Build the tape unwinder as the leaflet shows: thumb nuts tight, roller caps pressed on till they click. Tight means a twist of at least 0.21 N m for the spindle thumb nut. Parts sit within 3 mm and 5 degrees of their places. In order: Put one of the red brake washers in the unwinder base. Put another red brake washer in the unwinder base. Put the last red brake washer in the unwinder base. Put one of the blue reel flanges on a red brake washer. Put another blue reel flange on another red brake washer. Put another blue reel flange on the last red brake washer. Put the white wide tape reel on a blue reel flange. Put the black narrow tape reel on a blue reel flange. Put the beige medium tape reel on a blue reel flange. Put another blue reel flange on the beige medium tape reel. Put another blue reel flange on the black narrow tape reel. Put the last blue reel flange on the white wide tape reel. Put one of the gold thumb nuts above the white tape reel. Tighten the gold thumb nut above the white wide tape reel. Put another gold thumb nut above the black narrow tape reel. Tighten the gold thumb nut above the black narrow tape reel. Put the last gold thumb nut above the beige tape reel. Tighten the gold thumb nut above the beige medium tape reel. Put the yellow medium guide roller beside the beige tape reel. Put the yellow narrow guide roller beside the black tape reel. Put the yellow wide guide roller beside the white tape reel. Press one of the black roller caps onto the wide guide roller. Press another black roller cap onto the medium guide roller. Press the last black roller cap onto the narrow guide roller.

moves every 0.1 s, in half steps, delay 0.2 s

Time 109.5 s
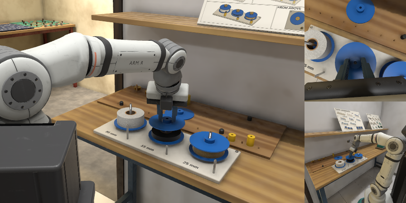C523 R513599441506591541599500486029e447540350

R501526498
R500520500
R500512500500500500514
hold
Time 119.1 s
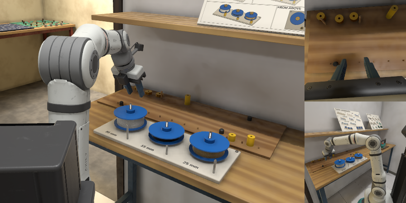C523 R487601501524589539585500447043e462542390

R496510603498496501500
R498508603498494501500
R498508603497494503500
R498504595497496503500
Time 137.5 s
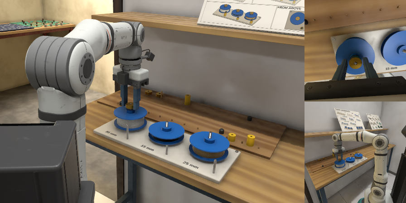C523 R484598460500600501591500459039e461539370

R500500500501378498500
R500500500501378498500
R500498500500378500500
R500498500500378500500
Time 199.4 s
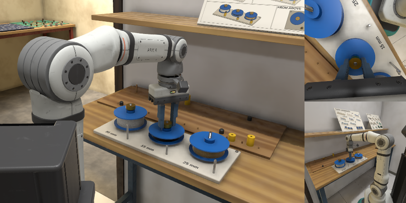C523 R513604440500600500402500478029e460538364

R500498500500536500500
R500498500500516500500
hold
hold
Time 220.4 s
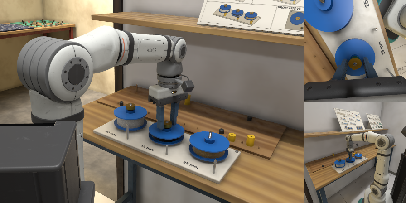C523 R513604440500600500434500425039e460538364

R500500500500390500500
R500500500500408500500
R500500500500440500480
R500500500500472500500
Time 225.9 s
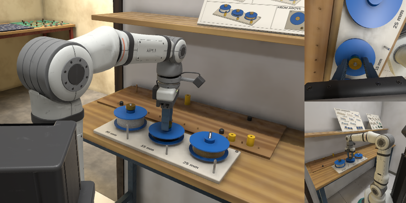C523 R513604440501600500478500402031e460538364

hold
hold
R500498500499520502500
R500498500499554502500
R500500500500582500500
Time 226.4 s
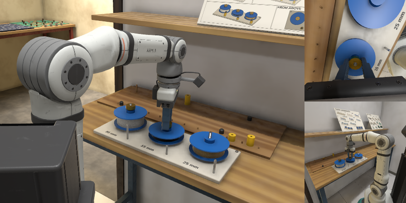C523 R513604440500600500477500403030e460538365

R500500500500592500500
R500500500500592500500
R500500500500592500500
R500500500500570500500
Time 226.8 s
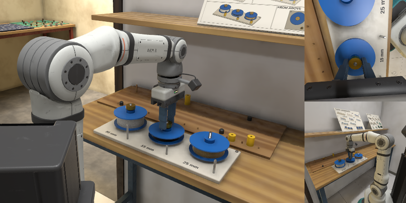C523 R513604440500600500428500430031e460538365

R500500500500536500500
R500500500
hold
R500500500500502500500
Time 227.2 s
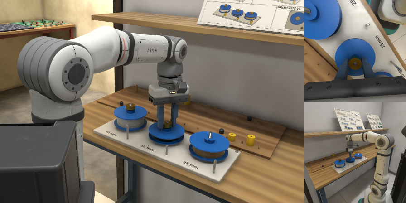C523 R513604440500600500407500463031e460538364

R500500500500502500514
hold
hold
hold
hold
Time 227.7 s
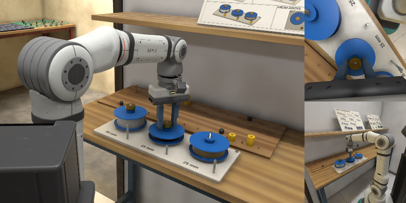C523 R513604440500600500407500464043e460538364

hold
R498494501
R497482503500498500500
R495472511500488500500
R489470524502478501500
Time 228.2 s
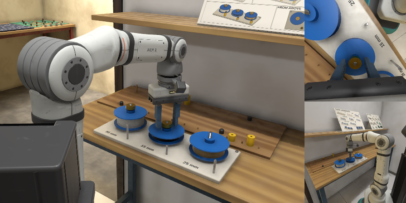C523 R513602441500600500407500464045e460538364

R489478538504466499500
R492492550505454497500
R494510565505442495500
R497522578507430496500
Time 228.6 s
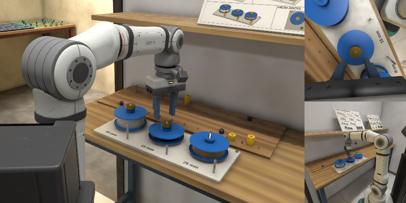C523 R511598448501600503418502443045e462538368

R500530589510420494500
R499536598510416493500
R498534601510414488500
R499530606508412488500
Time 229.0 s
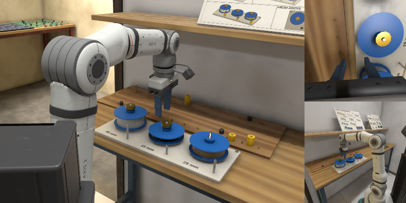C523 R511604466502600509461509408045e467540379

R503520607508412488500
R504514609506414487500
R503508609506414487500
R503506609504414485500
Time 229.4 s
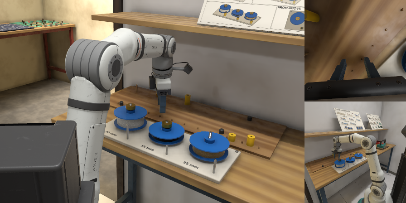C523 R511608489503599515525514404045e473545395

R504500603504418485500
R502494594504424485500
R503492584506432487500
R502492573506438487500
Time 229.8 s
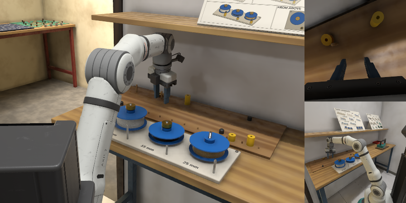C523 R512609510503598519576510435045e477554412

R503492563504446487500
R502492552503454488500
R498496543504464493500
R495498534502472494500
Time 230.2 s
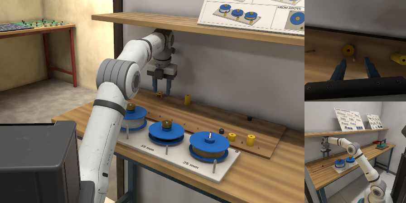C523 R513607524504597523596503471045e480563424

R491498524502480494500
R490500514501486496500
R493498504
R498500501500498500500
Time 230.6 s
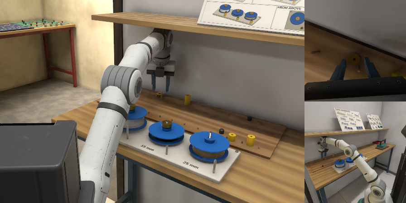C523 R511607530503597525599500487045e480567429

hold
hold
R500506500
R501514498
R501522498
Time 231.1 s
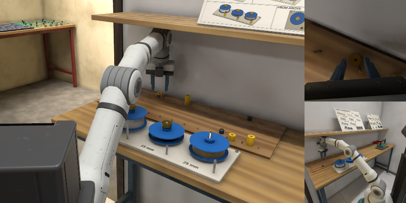C523 R511607530503597525599500488045e480567429

R502526499
R502524501
R500516500
hold
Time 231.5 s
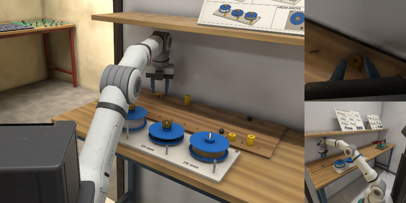C523 R511612530503597525599500488045e480566428

hold
hold
R500498500500500500474
hold
R500500500
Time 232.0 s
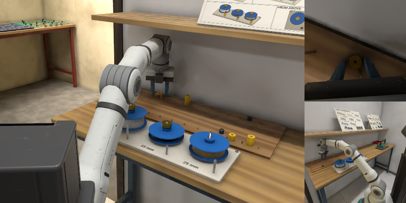C523 R511613530503597525599500488045e480566428

hold
hold
hold
R502496501
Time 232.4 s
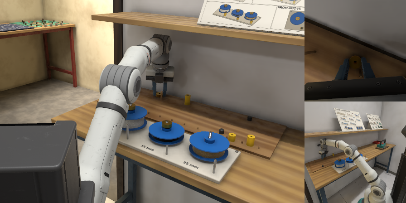C523 R511613530503597525599500488030e480566428

R502486501502500499500
R510472501507502496500
R522462502514508494500
R538462498521512493500
R546466490521512491500
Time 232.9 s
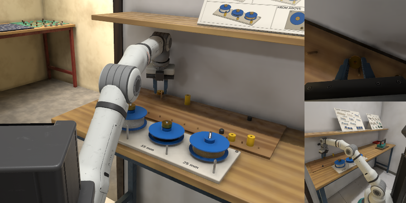C523 R513608530506595529599498486030e480564426

R547474472519508493500
R542490454516506496500
R532498430
R522502408502500499500
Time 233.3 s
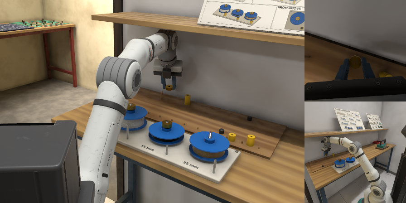C523 R523603525513590542598496479030e480556415

R513502396499498498500
R512500391496498499500
R514500392494496500500
R516498392493496502500
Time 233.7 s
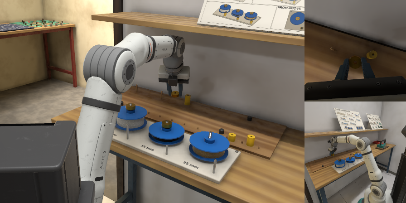C523 R526604504513589543598495479030e476546397

R516494392491496502500
R518490393491498502500
R520484393491498502500
R522478394491498504500
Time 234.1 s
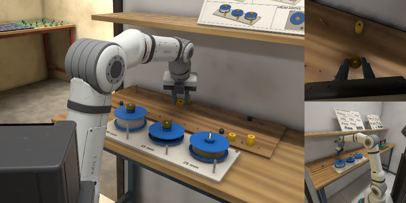C523 R529603481511592539598495482030e472541382

R524476394491496504500
R523474396491496504500
R523474396491498504500
R523474396491498504500
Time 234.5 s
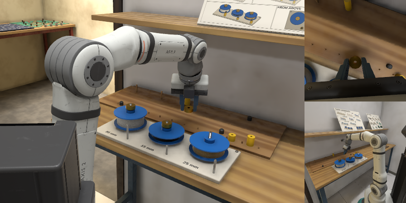C523 R534599459508594534599497485030e467539371

R525474397491498504500
R524476399491498504500
R522480407493498502500
R520486416493498502500
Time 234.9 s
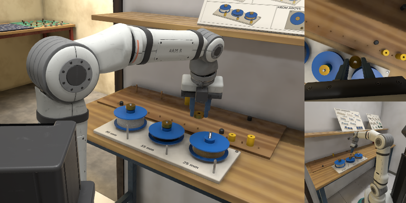C523 R538594437505596529599499486030e462538364

R517494434
R514506452495500503500
R509510469
R504510487
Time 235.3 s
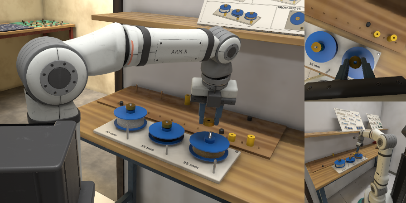C523 R542593423504597526599500487030e459538362

R501506496
hold
hold
hold
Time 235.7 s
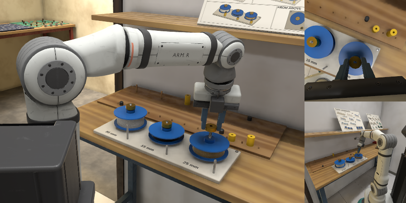C523 R542594421503597525599500487030e459538362

R501502502
R501504502
R500506500
R500508500
R500508500
R500508500
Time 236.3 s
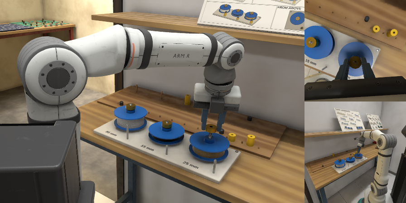C523 R542595421503597525599500487030e459538362

hold
hold
hold
R500504500
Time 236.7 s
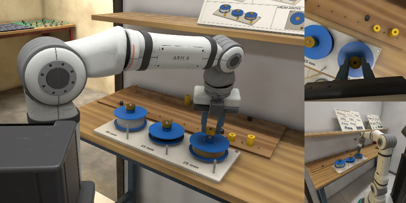C523 R542597421503597525599500487029e459538362

R500508500
R500512500
R500510500500500500510
R500506500
R500502500498494499500
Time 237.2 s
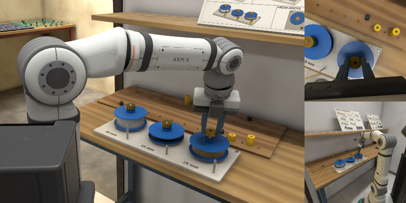C523 R542599421503597525599500487029e459538362

R500502500492462500500
R500500500486428498500
R502502501484412498500
R499502498485408496500
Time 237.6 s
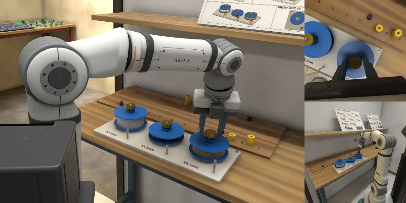C523 R542599421499598522600499505039e462538364

R499502498484408491500
R498502499487408488500
R500500500489408487500
R501500498491410487500
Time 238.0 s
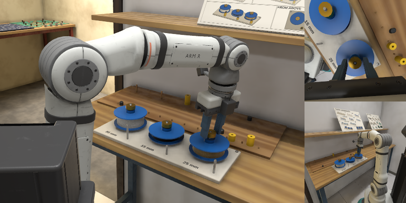C523 R542599421495600507575499566039e467539367

R501500498494410490500
R501500498499408496500
R500500500500408500500
R500500500500414500480
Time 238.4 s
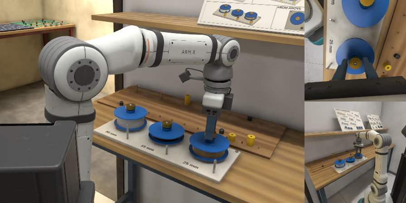C523 R542600420500600500517500598039e466539367

R499500502500446500500
R500500500500480500500
R500500500
hold
